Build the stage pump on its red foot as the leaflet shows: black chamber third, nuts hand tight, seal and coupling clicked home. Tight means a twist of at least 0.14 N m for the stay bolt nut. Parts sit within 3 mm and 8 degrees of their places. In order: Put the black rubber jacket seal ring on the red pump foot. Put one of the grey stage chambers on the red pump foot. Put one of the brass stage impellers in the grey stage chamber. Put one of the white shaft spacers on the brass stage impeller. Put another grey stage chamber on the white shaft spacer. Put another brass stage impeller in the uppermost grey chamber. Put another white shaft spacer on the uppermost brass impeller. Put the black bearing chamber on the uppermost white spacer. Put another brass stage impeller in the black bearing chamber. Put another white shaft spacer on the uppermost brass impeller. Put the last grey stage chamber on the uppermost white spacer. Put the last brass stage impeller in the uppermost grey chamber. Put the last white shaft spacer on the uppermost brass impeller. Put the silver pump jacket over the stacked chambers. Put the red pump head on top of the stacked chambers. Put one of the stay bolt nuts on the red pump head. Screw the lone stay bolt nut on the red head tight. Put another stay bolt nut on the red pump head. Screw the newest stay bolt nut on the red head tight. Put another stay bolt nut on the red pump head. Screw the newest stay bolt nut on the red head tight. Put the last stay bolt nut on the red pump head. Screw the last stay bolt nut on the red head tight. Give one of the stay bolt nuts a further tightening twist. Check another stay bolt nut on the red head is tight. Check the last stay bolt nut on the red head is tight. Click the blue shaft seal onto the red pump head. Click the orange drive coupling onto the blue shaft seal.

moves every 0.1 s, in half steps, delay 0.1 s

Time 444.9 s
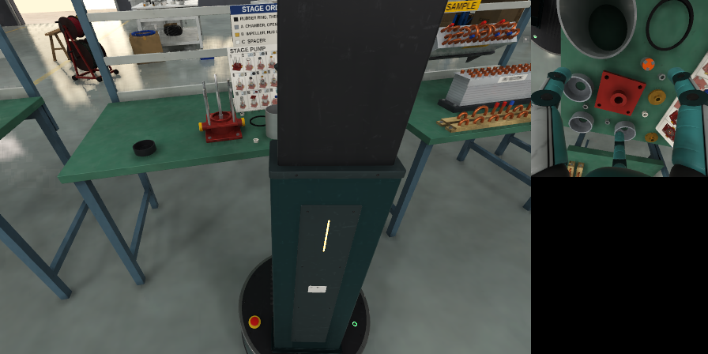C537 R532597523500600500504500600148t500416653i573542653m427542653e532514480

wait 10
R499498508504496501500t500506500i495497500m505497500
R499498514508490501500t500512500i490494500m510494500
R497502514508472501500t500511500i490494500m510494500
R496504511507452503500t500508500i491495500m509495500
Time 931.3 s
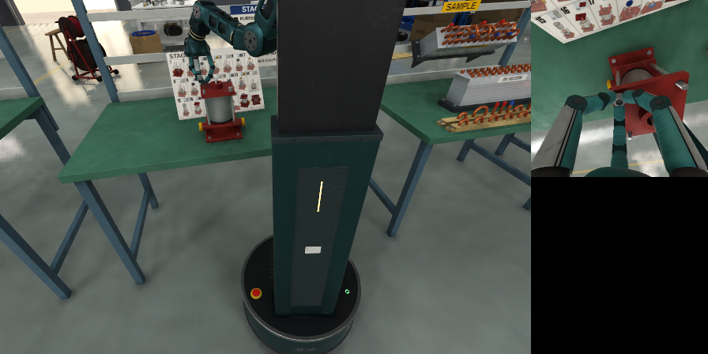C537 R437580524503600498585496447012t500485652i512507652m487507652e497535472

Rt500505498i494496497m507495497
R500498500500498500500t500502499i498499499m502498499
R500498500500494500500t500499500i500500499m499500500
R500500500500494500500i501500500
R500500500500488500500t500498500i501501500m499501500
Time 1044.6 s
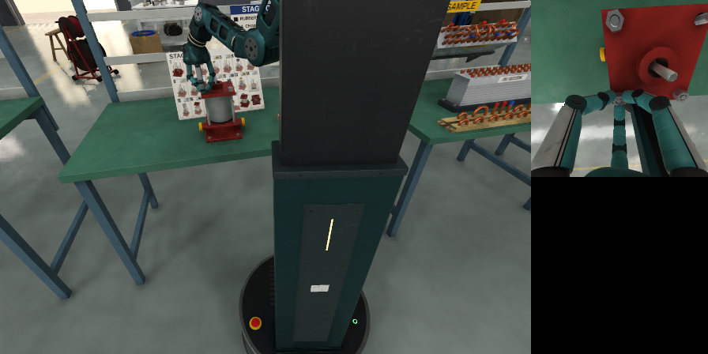C537 R442580500503600500590497456012t500485652i512507652m488507652e499535445

hold
R500498500500506500500
hold
hold
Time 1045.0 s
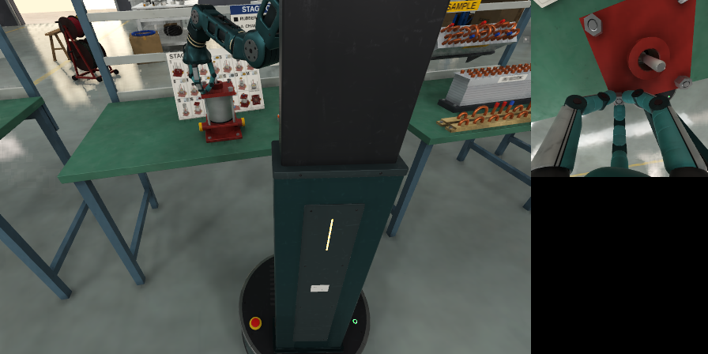C537 R442580500503600499582497442012t500485652i512507652m488507652e499535443

R500498500500496500500t500505498i493496497m507496497
R500498502500494500500t500501500i499500500m501500500
R500498502500492500500t500499500i501500500m499500500
R500500500500486498500t500498499i501501499m499501499
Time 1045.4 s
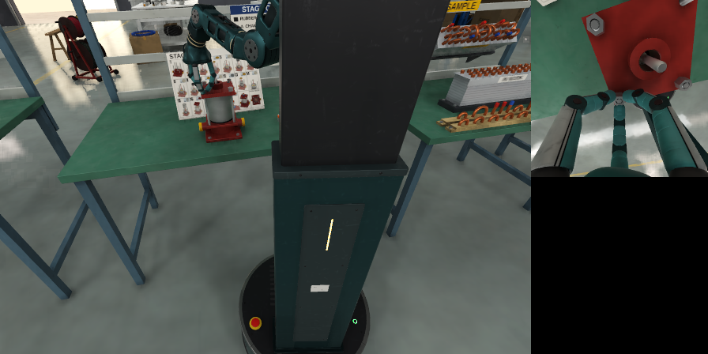C537 R442580500503600500583497445014t500484652i513507653m486508653e499535443

R500502500500456498500t500498499i501501499m499501499
R500500500500420500500t500497500i502501500m498501500
R502500500500398500500t500495501i505503500m496503500
R502500500498388500500t500496501
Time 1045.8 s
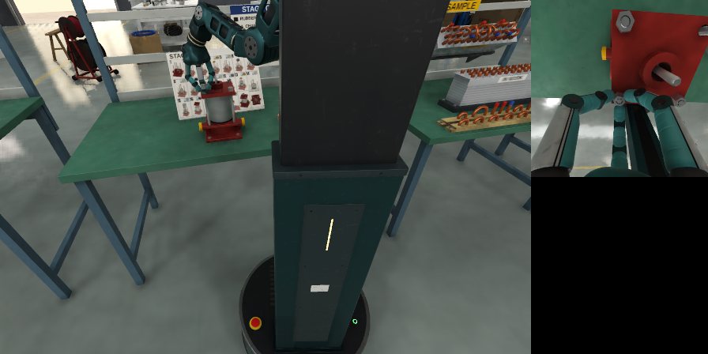C537 R442580500504600502598496482020t500481652i515509652m484509653e499534446

R500500500498386500500
R498500500498386502500
R498500500498384502500
R500498500500384500500
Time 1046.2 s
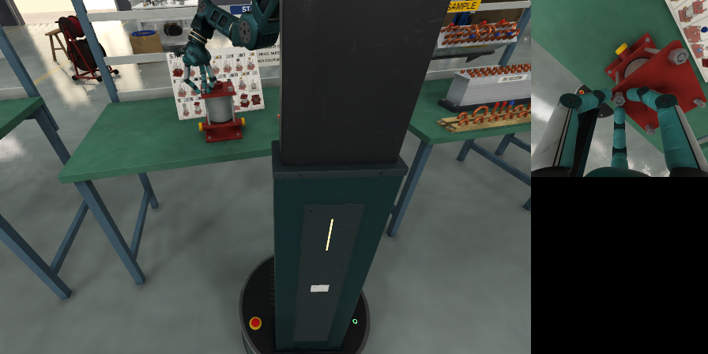C537 R442581500502600503579497561027t500478653i519511652m481511652e496527455

R500498500500386500500
R500500500500394500500
R500498500498432500500
R498498498498474500500
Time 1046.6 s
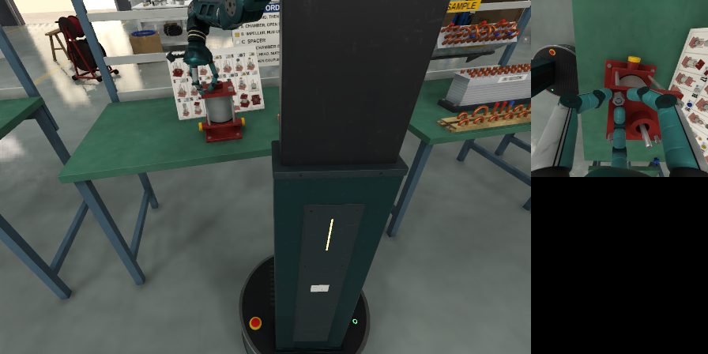C537 R442580500498600504513497599027t500478653i519511652m481511652e487512464

hold
hold
Rt500503500i498499500m502499500
Rt500505500i496498500m504498500
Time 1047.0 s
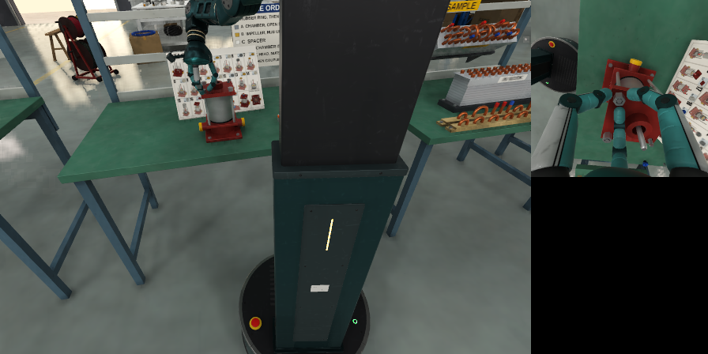C537 R442580500498600503509497600027t500478653i519511652m481511652e485508466

Rt500505500i496498500
Rt500505500i496498500m504498500
R502500498t500505500i496498500m504498500
R502500498t500501500i496498500m504498500
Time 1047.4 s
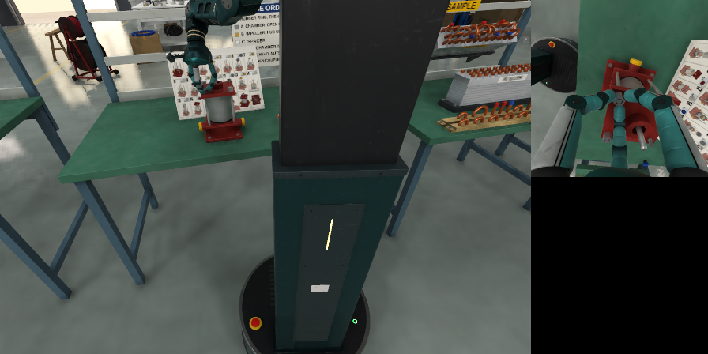C537 R442580500499600503509497600016t500484653i514508652m485509653e485508466

Ri495497500m500500499
Rt500505498i495497497m505497497
Rt500510496i491495494m510494495
Ri491495494m510494495
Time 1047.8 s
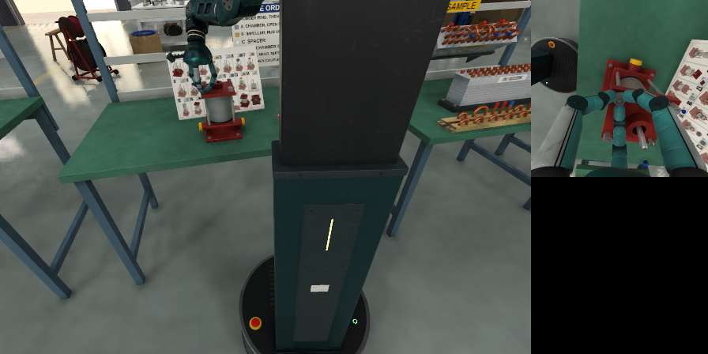C537 R442580500498600503509497600013t500485653i513507653m486508652e485509465

hold
R500500500500502500500
R500500500500506500500
R500500500500524500500
R500500500500546500500
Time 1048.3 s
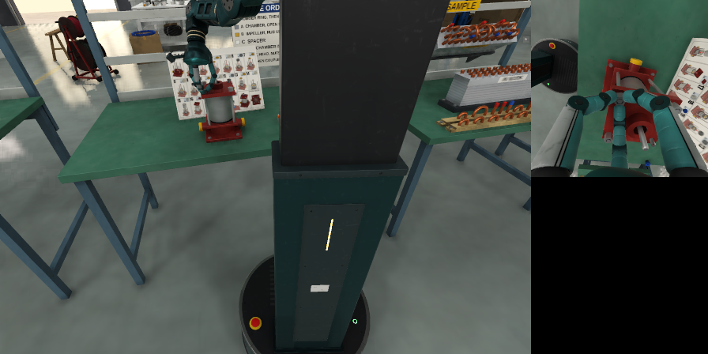C537 R442580499499600503513497599012t500486653i513507652m487508652e485509465

R500500502502576500500t500508496i490494495
R502500502502600500500t500509496i489494494m510494495
R502500502500614500500t500510495m511493494
R502500502500616500500t500511495i488493493m512493493
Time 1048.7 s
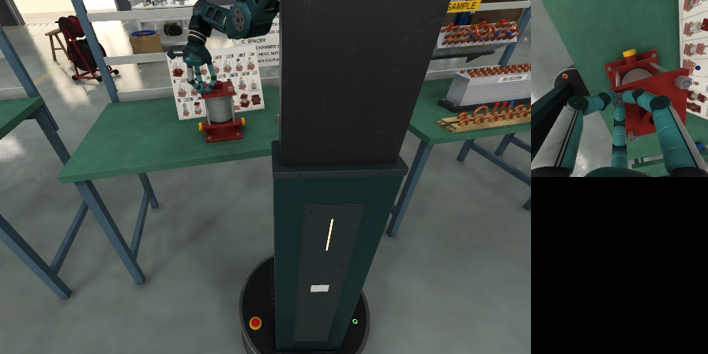C537 R442580500501600504566496575012t500486653i512507652m487507652e492520460

R502500502500614500500t500511494i487492492m513492493
R502500500502614502500
R502500500502616500500
R502498500502612500500
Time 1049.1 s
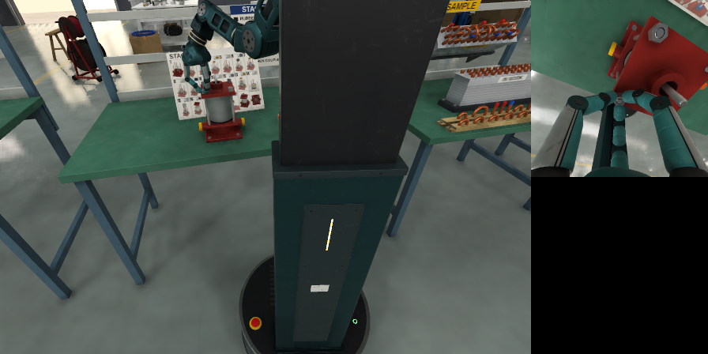C537 R442581500503600501600497501012t500486652i512507652m487507652e498531450

R502498500502592500500
R502498500502566500500
R502498500502536500500
hold
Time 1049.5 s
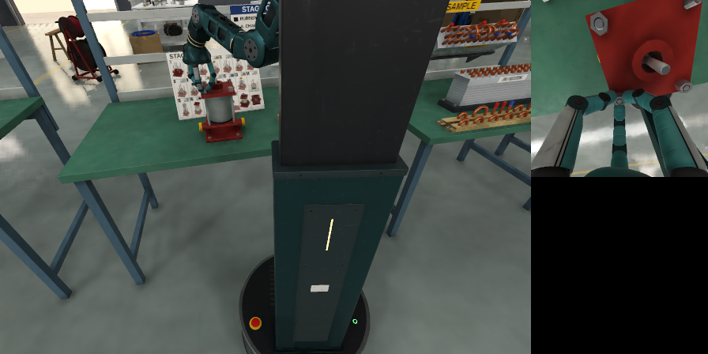C537 R442581500503600499583497445012t500486652i512507652m487507652e499535444

hold
hold
R500498500500498498500t500506498i493496497m507496497
R500498500500494498500t500499500i499500500m501500500
R500498500500492500500i501500500m499500500
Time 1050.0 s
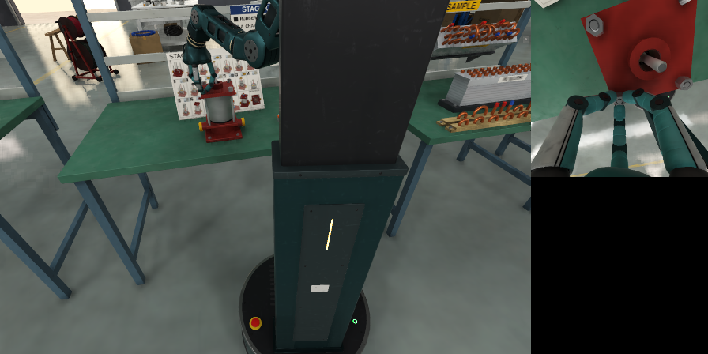C537 R442580500503600500582497443012t500486652i512507652m487508652e499535443

R500500500500486500500t500499499i501501499m499501499
R500500500500456500500t500498499i501501499m498501499
R500500500498420500500t500497500i502501500m498501500
R500500500498398500500t500494500i505503500m495503500
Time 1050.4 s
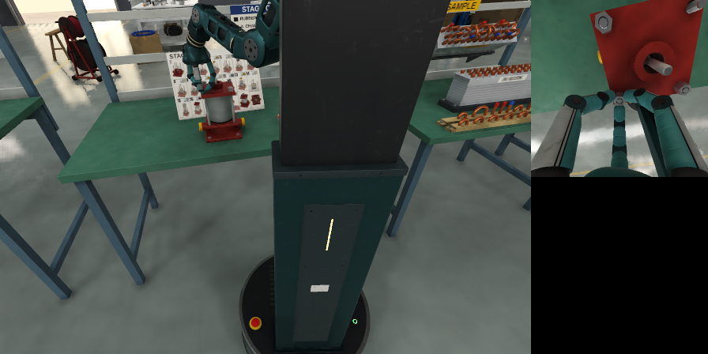C537 R442580500504600501590497457017t500484652i514508652m485509652e499535444

R502500500500390500500m497502500
R500500500500386502500t500497500
R500500500500386502500
R500500500498384500500
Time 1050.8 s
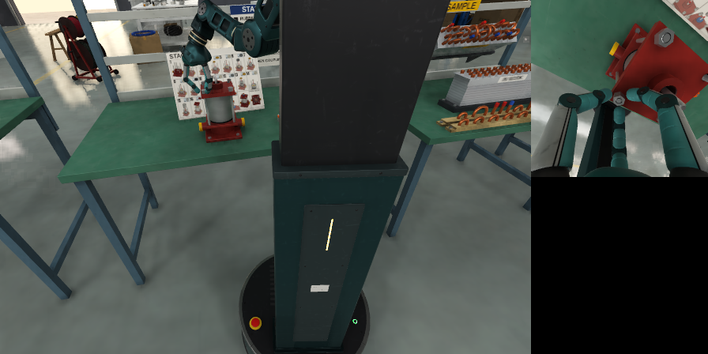C537 R442581500503600503594496533027t500478652i519511652m482511652e497529452

R500500500498384500500
R500498500500384500500
R500498500500394500500
R498498498498432500500
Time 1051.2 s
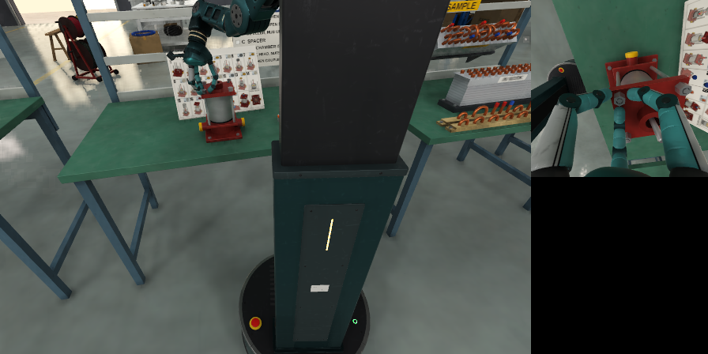C537 R442581500500600504538496592027t500478652i519511652m482511652e490517462

R498498498498474500500
hold
hold
Rt500502500i498499500m502499500
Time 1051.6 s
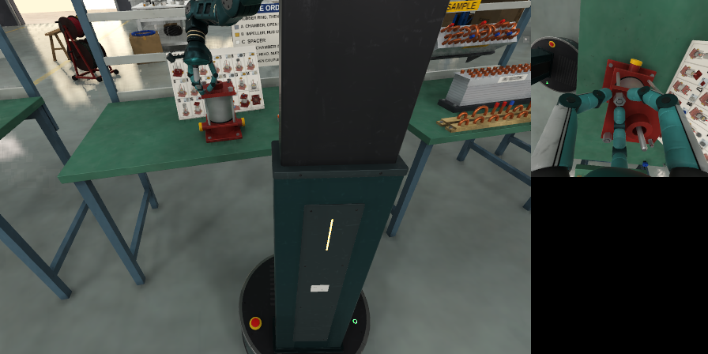C537 R442580499498600503508497600027t500478652i519511652m482511652e485509465

Rt500505500i496498500m503498500
hold
Rt500505500i496498500m504498500
Rt500504500i496498500
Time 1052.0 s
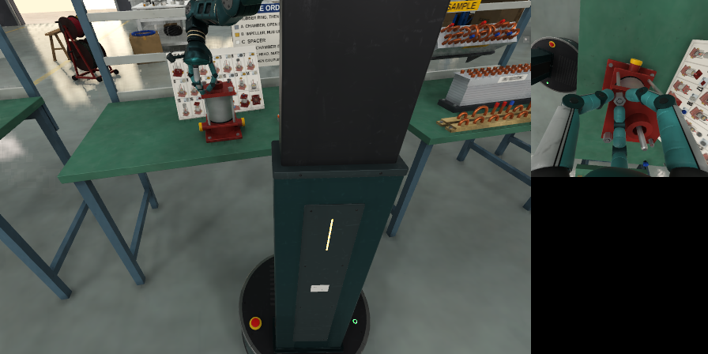C537 R442580500499600503509497600021t500482652i516509652m484509652e485509465

Rt500504500i496498500m504498500
Rt500500501i496498500m499500500
Rt500502499i497499499m503498499
Rt500507497i493496496m508495496
Rt500508496i491495495m510494495
hold
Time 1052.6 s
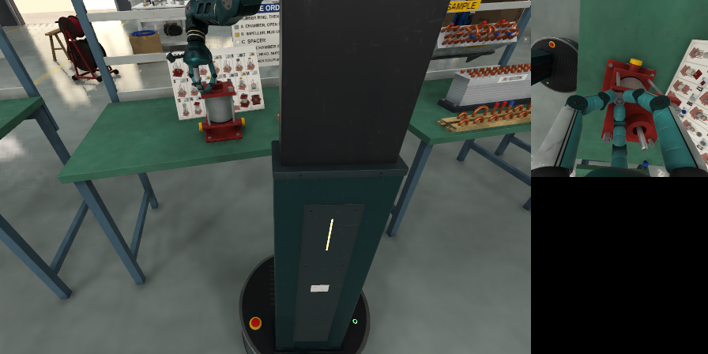C537 R442580500499600503509497600013t500486652i513507652m487508652e485509465

R502500500500502500500i492495495
R500498500500506500500
R500498500500524500500
R500500502500546500500
R500498502502576500500
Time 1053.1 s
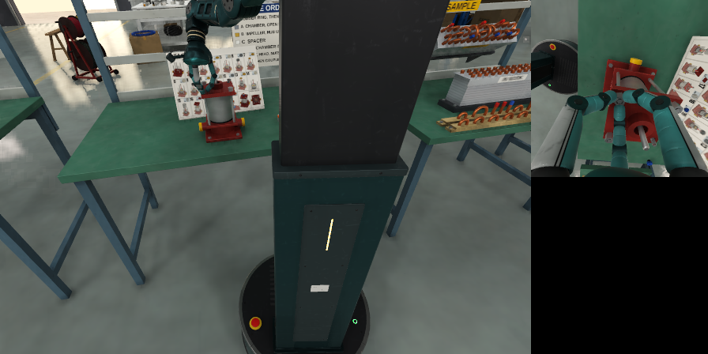C537 R442580500499600503516497599013t500486652i513507652m487508652e486511465

R502498502502600500500t500508496i491495495m509494495
R502500502500612500500i490494495m510494494
R502500502500616500500t500510495i489494494m512493493
R502498502502616500500i488493493
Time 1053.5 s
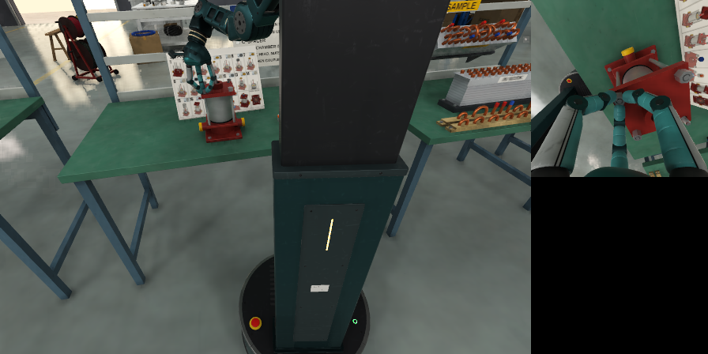C537 R442581500502600503573496568012t500486652i512507652m487508652e494523458

R502498500502616502500
R502498500502614502500m512492493
R500498500502610500500
R500498500502590500500
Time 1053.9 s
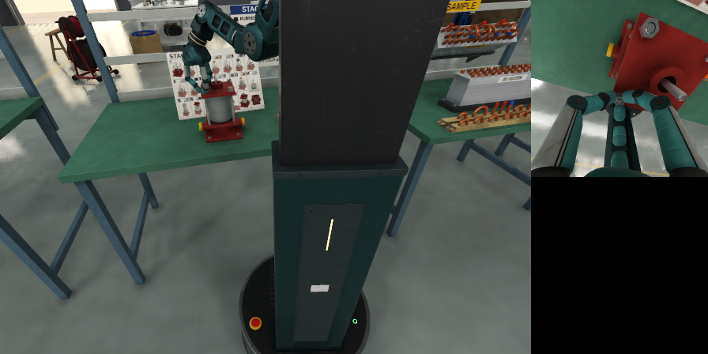C537 R442581500503600501599497490012t500486652i512507652m487507652e499533448

R500498500502566500500
R500498500500536500500
hold
R500498500500502500500
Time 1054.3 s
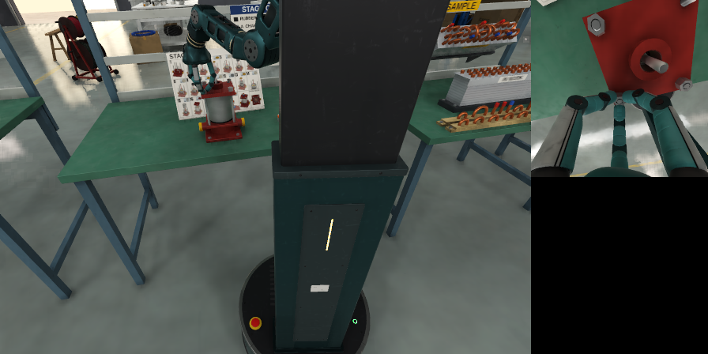C537 R442581500504600500582497443012t500486652i512507652m487507652e499535443

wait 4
R500496500
hold
hold
R500496498500498500500t500508496i491495495m509494495
R502496498500494500500t500503499i497498499m503498499
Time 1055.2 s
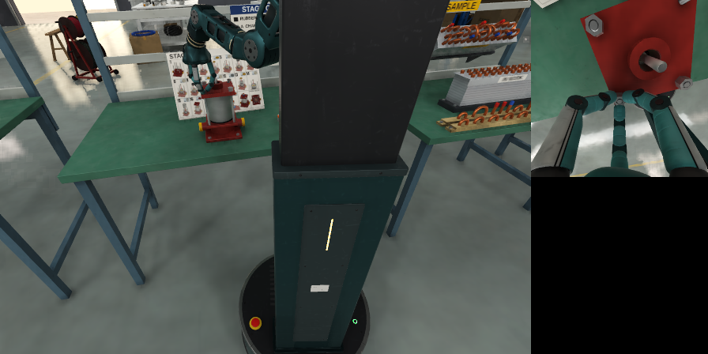C537 R442581500504600500582497443012t500486652i512507652m487507652e499535443

R502496498500492500500t500499500i501500500m499500500
R502498498500486500500t500499500m499501500
R502498498500456500500t500498499i501501499m499501499
R502500498500420500500t500498499i502501499m498501499
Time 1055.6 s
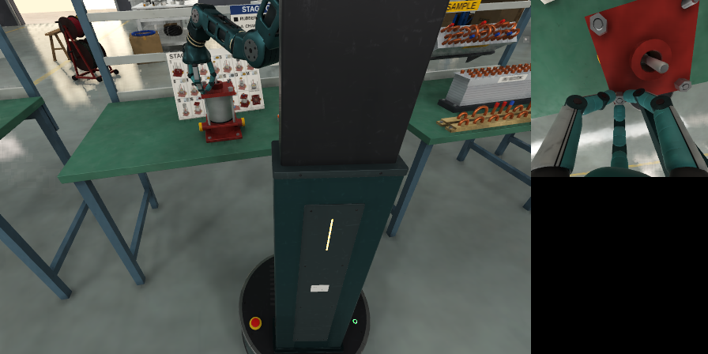C537 R442580500504600500585497448016t500484653i514508652m486508652e499535443

R500500500500398500500t500495500i504503500m496502500
R500502500498390500500t500495500
R500500500498386500500t500496500i503502501
R500500502500384500500t500499500m498501500
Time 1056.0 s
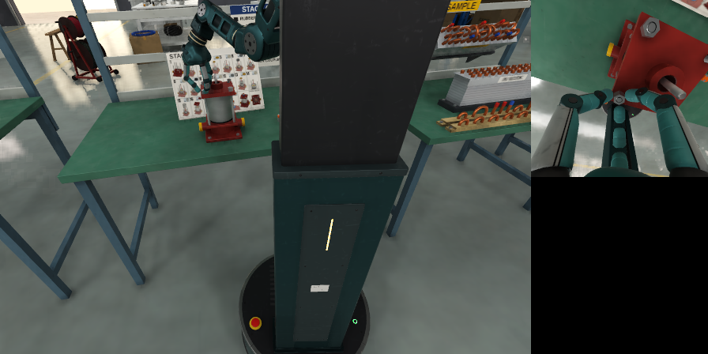C537 R442580500503600502599496513024t500479652i517510652m483510652e499532450

R500500502500384500500
R500500500498386500500
R500498500498386500500
R498498500500394500500
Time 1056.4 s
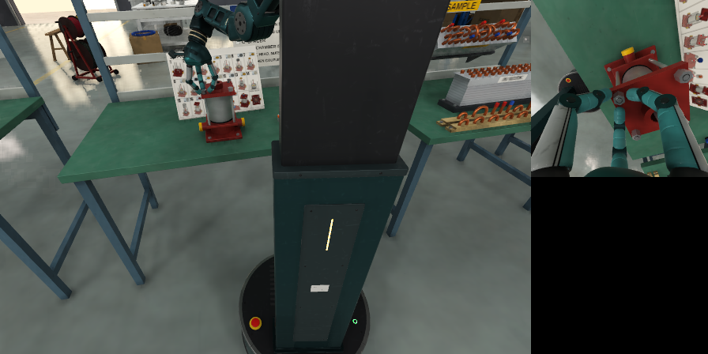C537 R442580500501600504557496582027t500478652i518511652m481511652e492520460

R498498498500432500500
R501498496498474500500
hold
R500498500500500500500
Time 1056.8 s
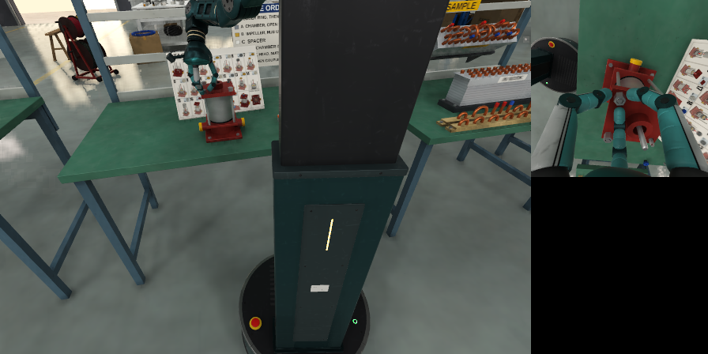C537 R442580499499600503509497600027t500478652i518511652m481511652e486510465

hold
R500500502t500502500i498499500m501499500
R500502502t500504500i496498500m503498500
R500502502t500504500
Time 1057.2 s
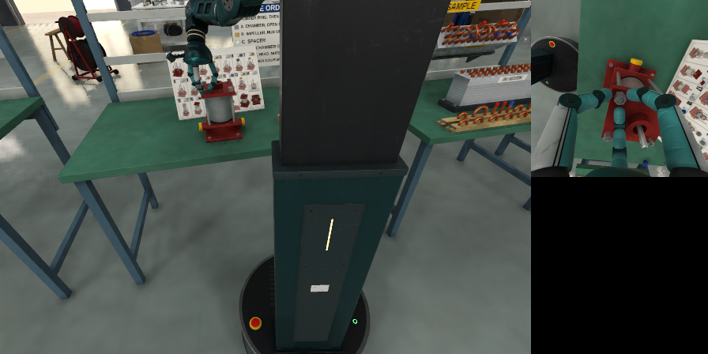C537 R442580499499600503509497600026t500479652i518510652m481511652e485509465

R500500502500502500500t500504500i496498500m503498500
R500500502500506500500t500504500i496498500m503498500
R500500500500522500500t500504500i496498500m503498500
R500500500500542500500t500499500i496497500m504498500
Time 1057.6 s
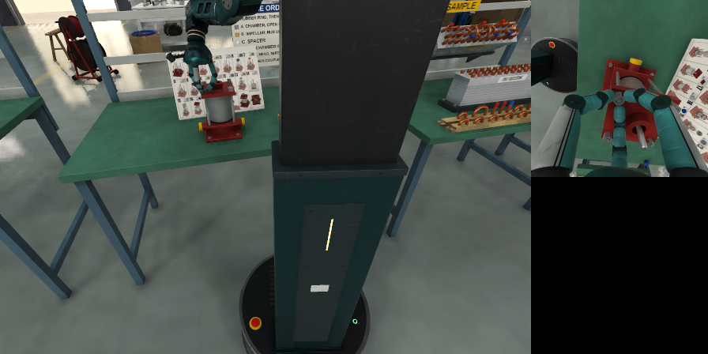C537 R442580500499600503511497599017t500484652i513508653m485509652e485508466

R502502500500570500500t500499500i500500499m501499501
R502502500500592500500t500505498i494497497m504498498
R502502498500604500500t500511496i490494494m509495495
R502500498502606500500t500513494i486492492m513492492
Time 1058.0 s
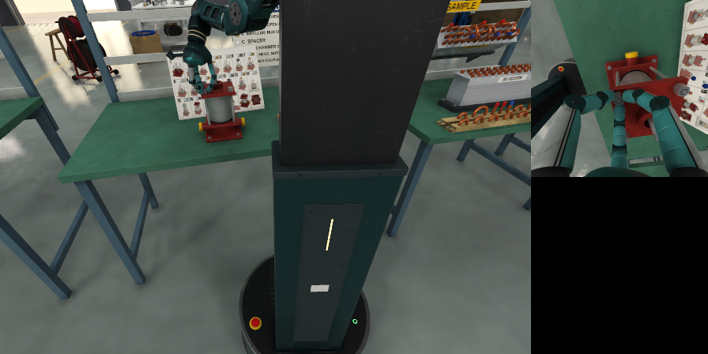C537 R442580500501600503554497584015t500483653i513507653m486508653e491519461

R502500498502606500500i486492492
R500500498500602502500
R500500498500584502500t500511495
R500498498502560500500
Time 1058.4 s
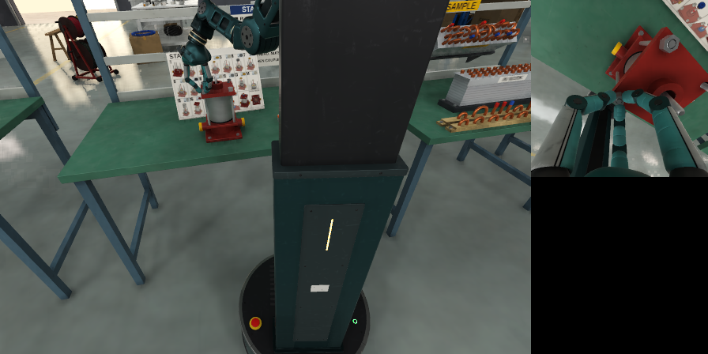C537 R442580500503600502597497523012t500485652i512507652m487508652e498530451

R500498498502534500500
hold
hold
hold
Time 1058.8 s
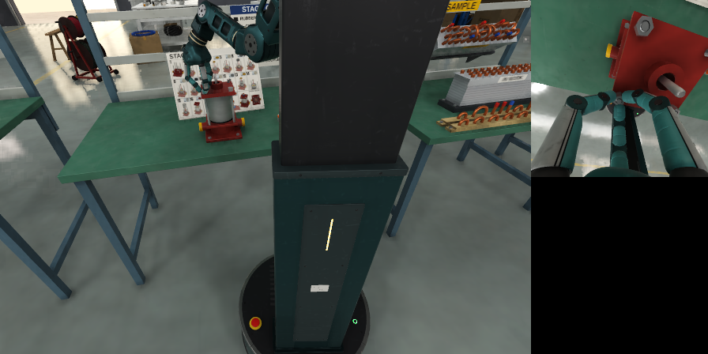C537 R442580500503600501600497494013t500485652i512507652m487508652e499533448

R500500500500496498500t500506498i493496497m506496497
R500502500500494498500t500501500i499500500m501500500
R500502498500492500500t500499500i501500500m499500500
R500502498500488500500t500498500i501501500m499501500
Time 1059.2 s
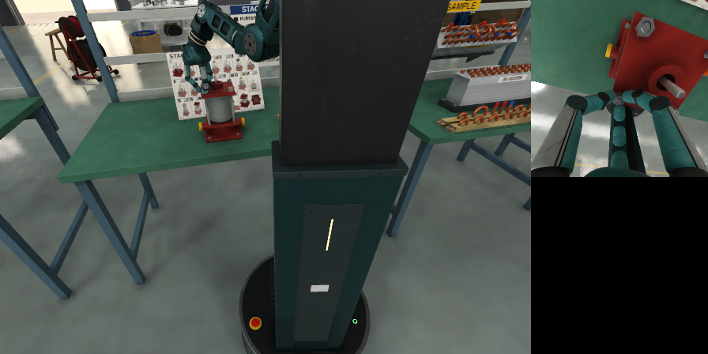C537 R442580500503600502600497497014t500485653i512507653m486508652e499533448

R500502500500462500500t500498499i501501499m498501499
R500502500500434500500t500497499i502501499m497501499
R500500500500416500500t500496500i506503499m496502500
R500500502500408500500t500496500i505503500
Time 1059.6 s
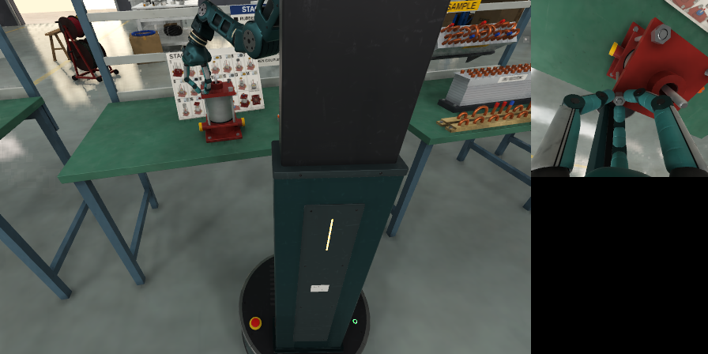C537 R442581500503600503597497524019t500482652i514508652m484509652e498531451

R500498502500404500500
R500498500498410500500t500499500
R498498500498444500500
R498498500500478500500
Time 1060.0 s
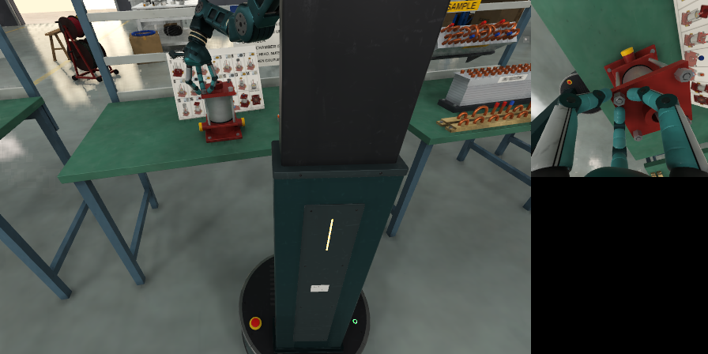C537 R442581500501600504561497579027t500478652i519511652m482511652e493521459

R500500500500496500500
hold
hold
hold
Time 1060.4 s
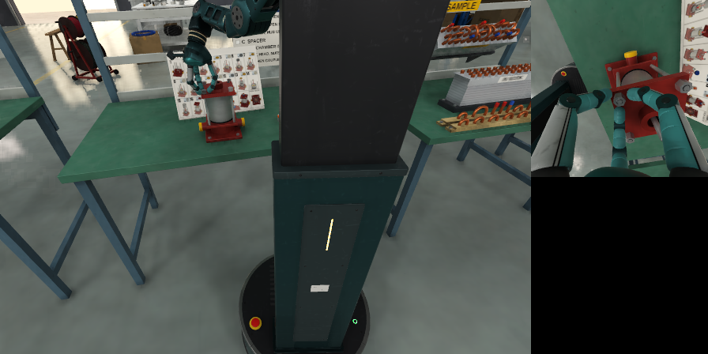C537 R442581500500600504553497585027t500478652i519511652m482511652e491519461

hold
hold
R500502502
hold
hold
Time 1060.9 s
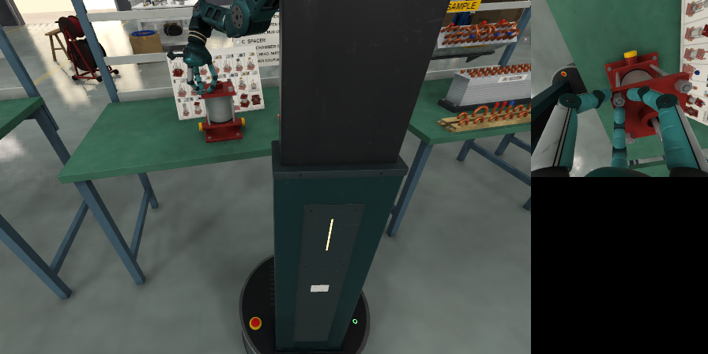C537 R442581500500600503554497584027t500478652i519511652m482511652e491519461

hold
R500498500500478500500
R502498498500458500500
R500498498500468500500
R500500498500488500500
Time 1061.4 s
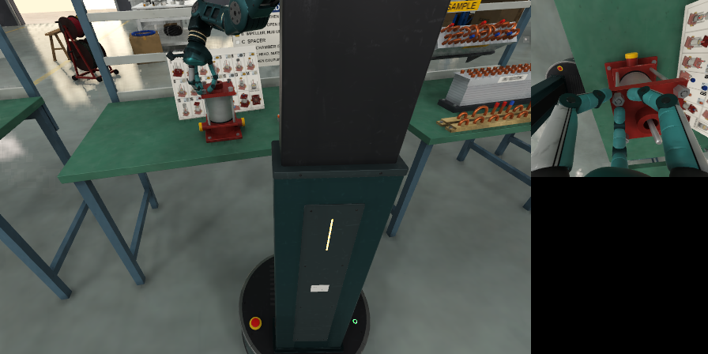C537 R442581500500600504541497591027t500478652i519511652m482511652e490516462

hold
hold
hold
Rt500502500i498499500m501499500
Rt500505500i496498500m503498500
